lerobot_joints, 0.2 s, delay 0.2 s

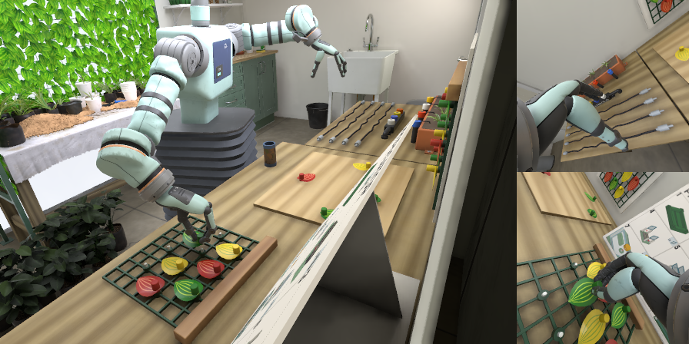R joints -6 46 61 81 101 -111 -14, 258 -682 49, 1 1 -100, 100 7 1, 5, tips 12 29 104, 20 48 105, 5 46 105. L joints 93 36 -64 111 100 -122 131, 468 -3 224, 0 0 -100, -100 0 0, 81, tips 13 10 103, 18 -89 104, 3 -90 105. Torso joints 260. Camera 500 -1109 412, -24 86 -45, 97 23 -7
{"right_j1.pos": -5.7, "right_j2.pos": 45.6, "right_j3.pos": 60.8, "right_j4.pos": 80.5, "right_j5.pos": 101.0, "right_j6.pos": -110.6, "right_j7.pos": -14.3, "right_grip.pos": 6, "right_thumb_x.pos": 12.4, "right_thumb_y.pos": 29.3, "right_thumb_z.pos": 104.0, "right_index_x.pos": 19.6, "right_index_y.pos": 47.9, "right_index_z.pos": 105.2, "right_middle_x.pos": 5.0, "right_middle_y.pos": 45.9, "right_middle_z.pos": 105.0, "left_j1.pos": 93.0, "left_j2.pos": 36.1, "left_j3.pos": -63.5, "left_j4.pos": 110.6, "left_j5.pos": 100.3, "left_j6.pos": -122.2, "left_j7.pos": 130.7, "left_grip.pos": 100, "left_thumb_x.pos": 12.7, "left_thumb_y.pos": 10.3, "left_thumb_z.pos": 103.3, "left_index_x.pos": 17.8, "left_index_y.pos": -89.0, "left_index_z.pos": 104.3, "left_middle_x.pos": 3.4, "left_middle_y.pos": -89.5, "left_middle_z.pos": 105.2, "t1.pos": 259.6}

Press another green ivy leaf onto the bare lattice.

{"right_j1.pos": -5.4, "right_j2.pos": 45.6, "right_j3.pos": 60.4, "right_j4.pos": 79.3, "right_j5.pos": 101.4, "right_j6.pos": -110.9, "right_j7.pos": -16.8, "right_grip.pos": 0, "right_thumb_x.pos": 12.4, "right_thumb_y.pos": 36.3, "right_thumb_z.pos": 102.0, "right_index_x.pos": 19.6, "right_index_y.pos": 43.9, "right_index_z.pos": 104.2, "right_middle_x.pos": 5.0, "right_middle_y.pos": 41.9, "right_middle_z.pos": 103.0, "left_j1.pos": 93.0, "left_j2.pos": 36.1, "left_j3.pos": -63.6, "left_j4.pos": 110.6, "left_j5.pos": 100.4, "left_j6.pos": -122.2, "left_j7.pos": 130.7, "left_grip.pos": 100, "left_thumb_x.pos": 12.7, "left_thumb_y.pos": 10.3, "left_thumb_z.pos": 103.3, "left_index_x.pos": 17.8, "left_index_y.pos": -89.0, "left_index_z.pos": 104.3, "left_middle_x.pos": 3.4, "left_middle_y.pos": -89.5, "left_middle_z.pos": 105.2, "t1.pos": 259.6}
